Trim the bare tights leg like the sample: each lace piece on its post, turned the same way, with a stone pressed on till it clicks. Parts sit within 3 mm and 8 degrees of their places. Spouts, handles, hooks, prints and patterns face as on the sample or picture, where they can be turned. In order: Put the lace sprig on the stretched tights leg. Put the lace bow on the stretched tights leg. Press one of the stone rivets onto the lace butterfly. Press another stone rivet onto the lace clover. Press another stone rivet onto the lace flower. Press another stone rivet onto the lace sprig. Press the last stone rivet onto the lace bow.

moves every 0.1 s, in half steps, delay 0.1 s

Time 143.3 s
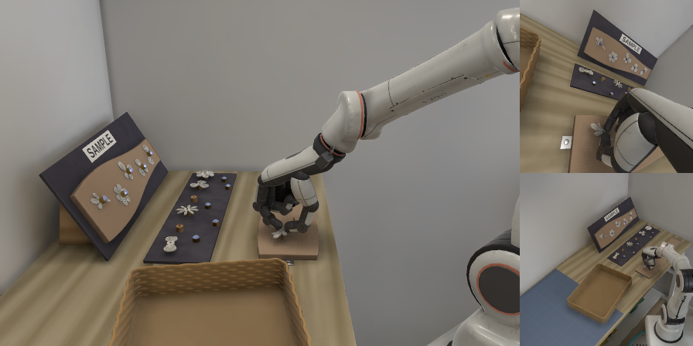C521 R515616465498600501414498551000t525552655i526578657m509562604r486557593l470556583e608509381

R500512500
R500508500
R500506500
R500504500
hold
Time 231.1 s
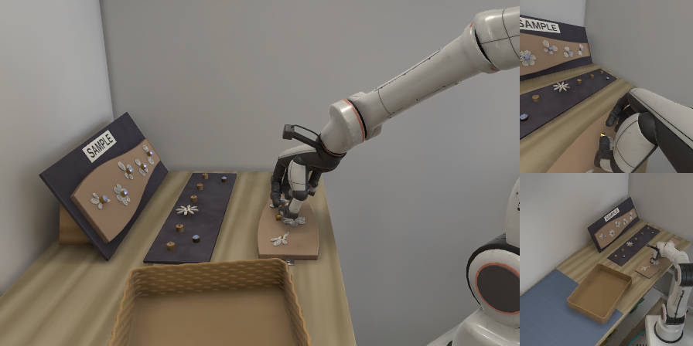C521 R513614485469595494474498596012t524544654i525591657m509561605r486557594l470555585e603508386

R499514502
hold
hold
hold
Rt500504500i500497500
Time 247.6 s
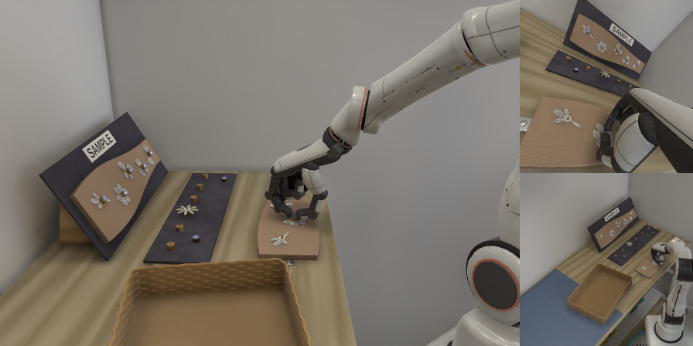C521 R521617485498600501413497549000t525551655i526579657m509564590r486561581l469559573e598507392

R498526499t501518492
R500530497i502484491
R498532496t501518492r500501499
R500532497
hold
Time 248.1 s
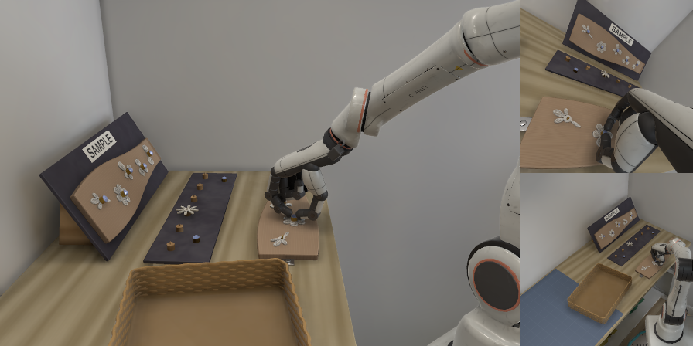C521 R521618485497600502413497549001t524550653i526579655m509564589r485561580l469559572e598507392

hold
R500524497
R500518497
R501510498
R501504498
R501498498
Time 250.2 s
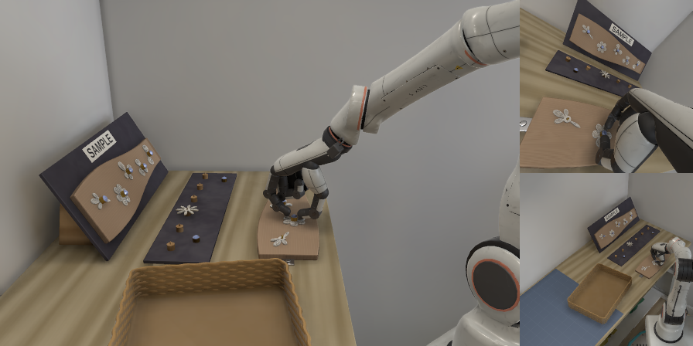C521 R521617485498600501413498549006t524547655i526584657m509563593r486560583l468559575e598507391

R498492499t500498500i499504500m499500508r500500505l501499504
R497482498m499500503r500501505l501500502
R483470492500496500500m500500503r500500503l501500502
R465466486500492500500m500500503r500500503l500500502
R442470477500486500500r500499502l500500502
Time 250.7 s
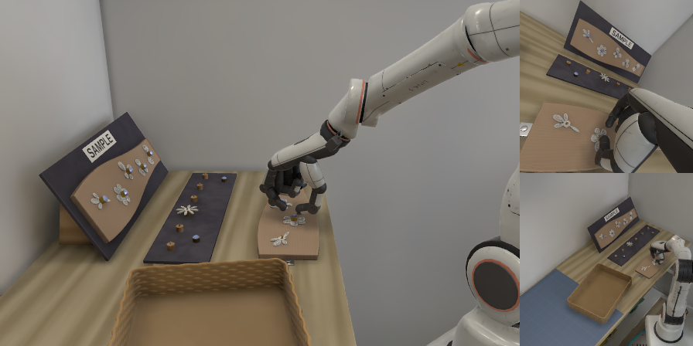C521 R519613484498600501412498547009t524545655i525588657m509561603r486559591l469556581e599507390

R422482467500480500500r500499502l500500502
R409492464500478500500
R403496462499476502500r500499501
R400500459499476502500r500499501l501499501
R402500459499476502500
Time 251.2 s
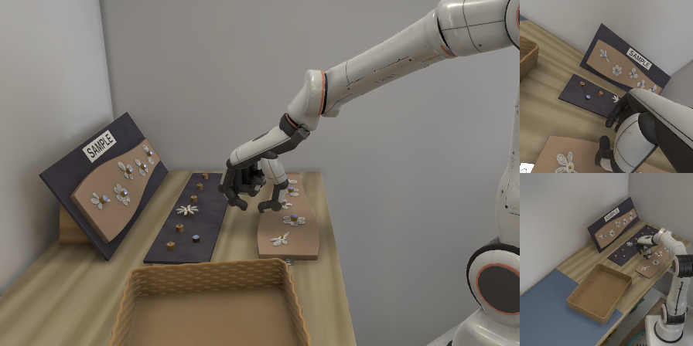C521 R496609475499600501404499530009t524545655i525589657m509561605r486558593l469556583e595508397

R404502460499476504500l501499501
R409504464499478504500
R425512469499482504500
R443518476499486504500
R468520485
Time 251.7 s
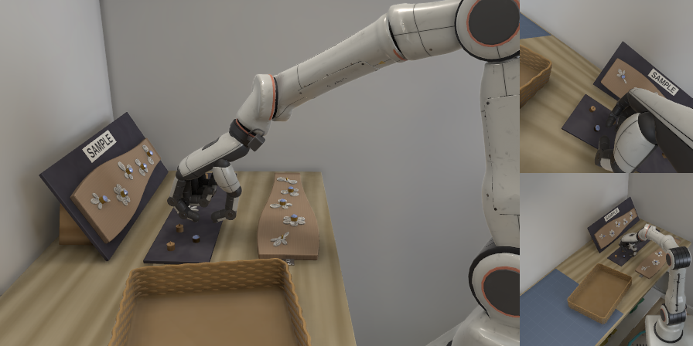C521 R473611466499600500401499510009t524545655i525589657m509561605r486557594l470555584e583510406

R487516495499498502500
R498510499
hold
hold
hold
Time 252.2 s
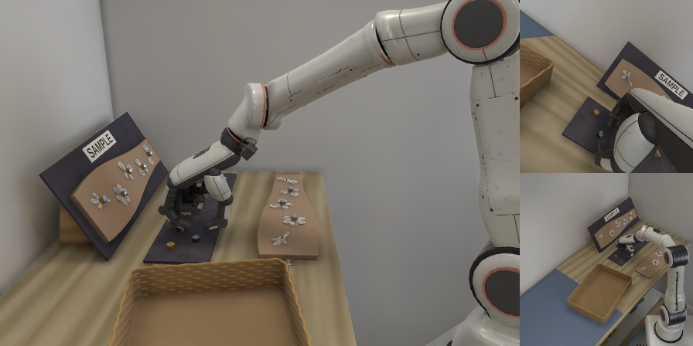C521 R470614465499600500400499508009t524545655i525589657m509561605r486557594l470555584e579511408

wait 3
R500496500
hold
R501498498
hold
hold
R500502500
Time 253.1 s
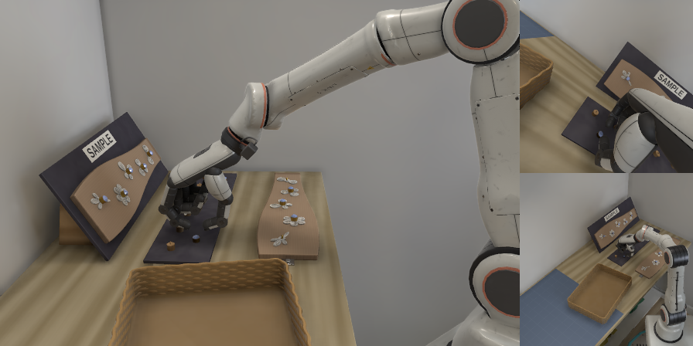C521 R470614465498600500400498508009t524545655i525589657m509561605r486557594l470555584e579511408

R498504499
R497510498502500501500
R497516498
R498520499
R498518499
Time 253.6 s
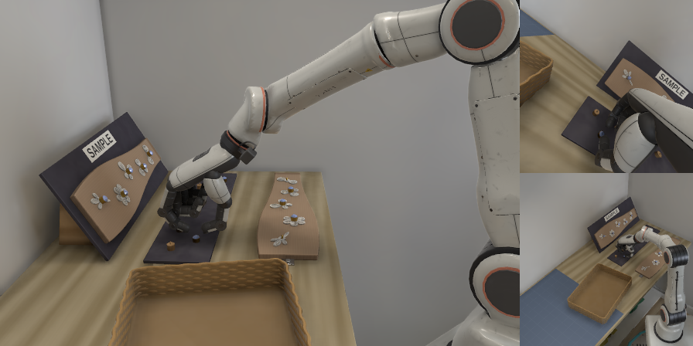C521 R469616465498600500400498508009t524545655i525589657m509561605r486557594l470555584e578511409

R498512499
R501506498
R501502498
hold
hold
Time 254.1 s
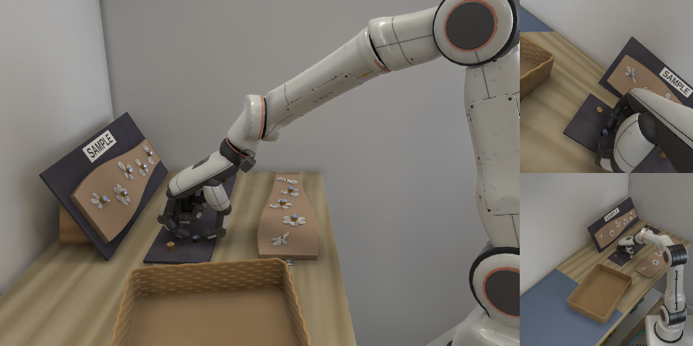C521 R469620465498600500400498508009t524545655i525589657m509561605r486557594l470555584e577511410

Rt500503500i500496500
Rt500505500i501494500
hold
Rt500503499i501494499
Rt500503500i500494500
Ri500494500
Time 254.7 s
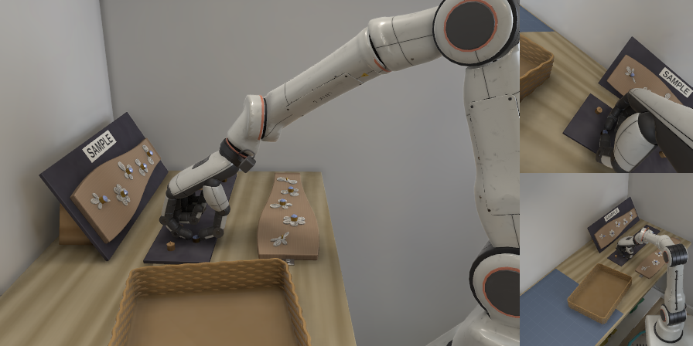C521 R469620465498600500400498508000t524550654i526582657m509561605r486557594l470555584e577511410

Rt500503500i500495500
Rt501501498i501498498r500500499
Rt501503497i501497497m500500497r500501497l500501498
Rm500500495r500500496l501500496
Rt500505498i500495498r500500496l501501496
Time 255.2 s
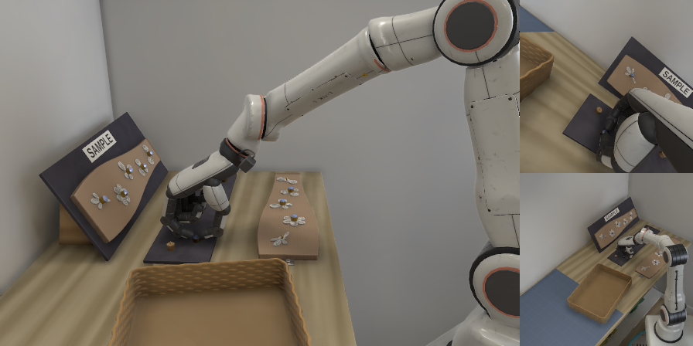C521 R469620465498600500400498508000t524550654i526579656m509562603r486557592l470556583e577511410

Rm500500495r500500496l501501496
Rt501506498m500500496r500500496l500501497
Rt501507498i501494498m500500496r500501496l500501497
Rt501507497m500500496r500501496l500501497
R501498498m500500496r500501496l500501497
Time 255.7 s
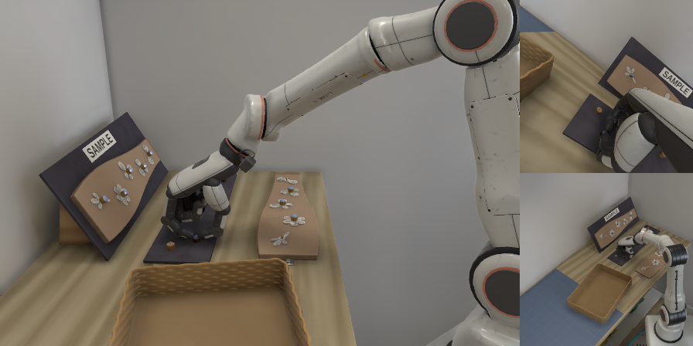C521 R469620465498600500400498508000t524550655i526579657m509562596r486558586l470557577e577511410

R501490498m500500496r500501496l500501497
R504480498m500501496r499501497l500501497
R516464500
R531456499m500502498r499502498
R560458498
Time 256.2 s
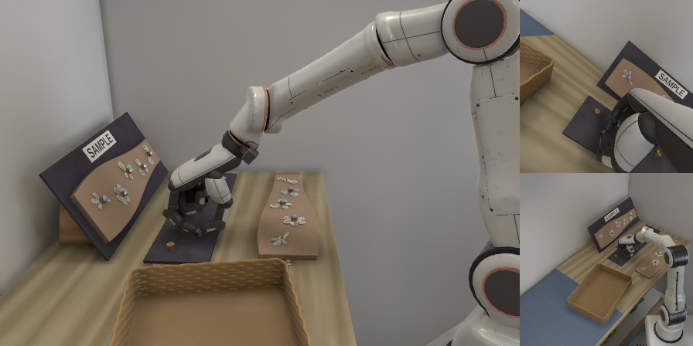C521 R471614465498600501400497508000t524551655i526579657m509563590r486559581l469559573e579511408

R585470498
R602484496
R605496496
R608502495
R602504496
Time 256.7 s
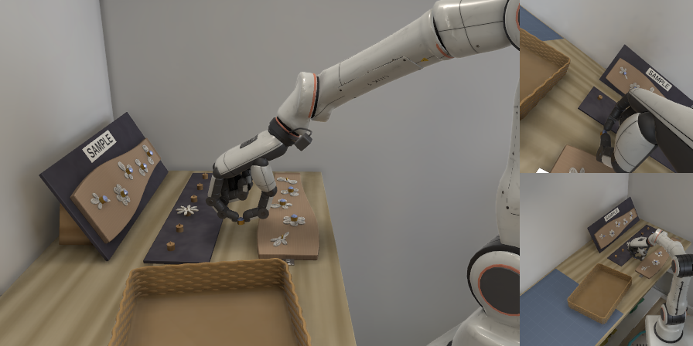C521 R495609464496600501400496508000t524551655i526579657m509564589r485560580l469559573e594508397

R588510498
R568514497
R541518499
R518518499
R506512499
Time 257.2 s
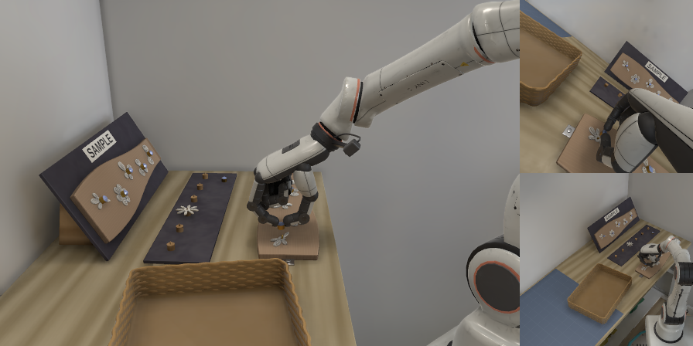C521 R513612464496600501400496508000t524551655i526579657m509564590r485560580l469559573e601508387

hold
hold
R501504498
R501508498
R500512500
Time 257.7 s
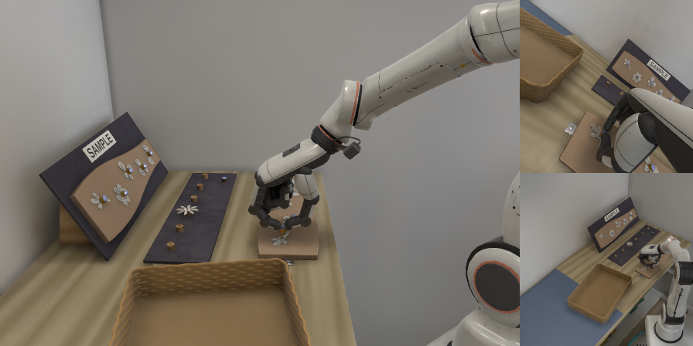C521 R514614464498600501400498508000t524551655i526579657m509564590r485560580l469559573e601508388

R498512499
R500510497
R501508498
R500504500
hold
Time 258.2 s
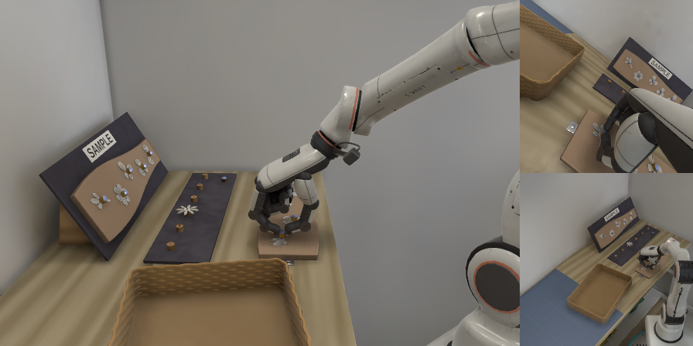C521 R513616464498600500400498508000t524551655i526579657m509564590r485560580l469559573e600508389

hold
R501506498t502511495i502490495m500500501r500501500
R501508498t503517492i503485491l501500501
R501512498t503518491i503484490
R501516498m500500499l500501500
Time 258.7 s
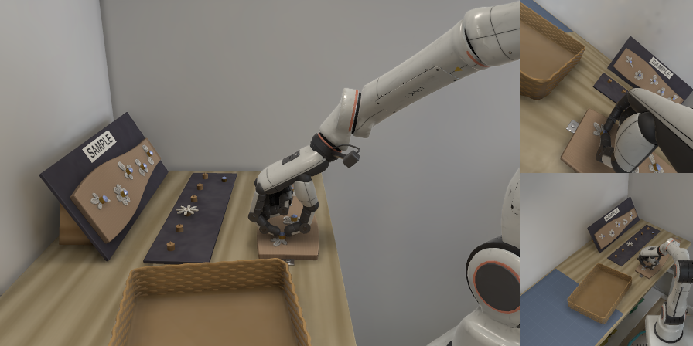C521 R513617464498600501400498508000t524551655i526579657m509564590r486561580l469559573e600508390

R501520498r500501499
R501526498i503483491l500500499
R501530498
R501532496
R502526491t501518493i495485492
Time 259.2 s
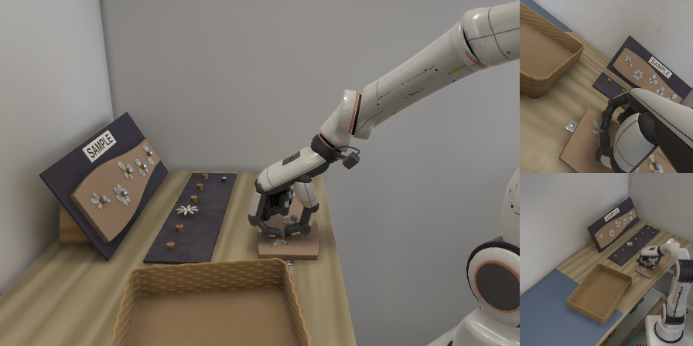C521 R513618465497600501400497509000t525550653i536577656m509564589r486561580l468559572e599507390

R502516494
R501508496
R500500500
R499496502
R499492502
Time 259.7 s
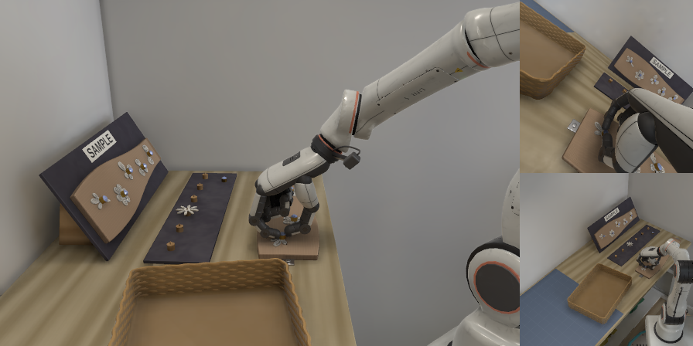C521 R514618464498600500400498508000t521552653i531579658m509564589r486561580l468559572e600508390

R499492502
R500492500500500500500t505516492i499483489
hold
hold
hold
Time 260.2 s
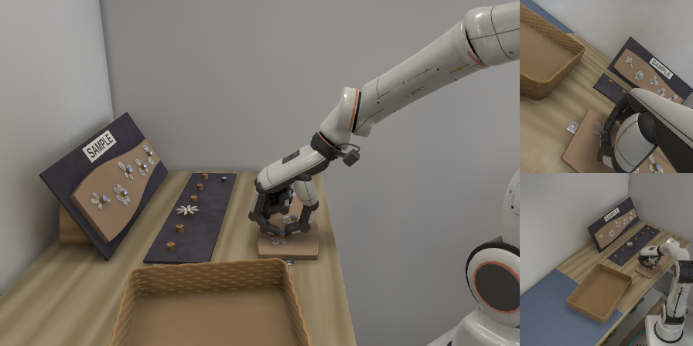C521 R513617464498600500400498508000t523551655i526579658m509564589r486561580l468559572e600508389

hold
Rt503518490
hold
Rt502515492i503484491
Rt502514493i503486492
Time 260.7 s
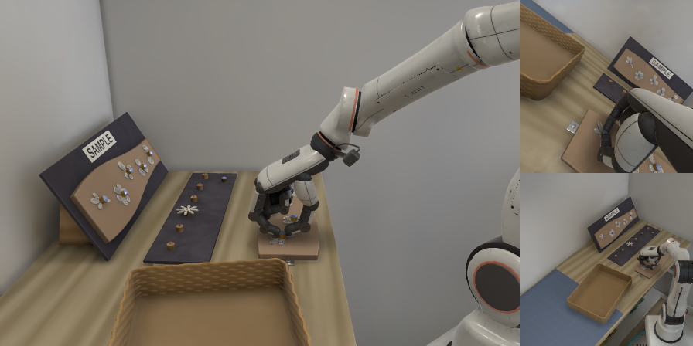C521 R513617464498600500400498508000t523551655i526579658m509564589r486561580l468559572e600508389

R502496501t501512493i503487492
Rt501512494i503488493
Rt500511494i501489493
Rt500510494
Ri501489494
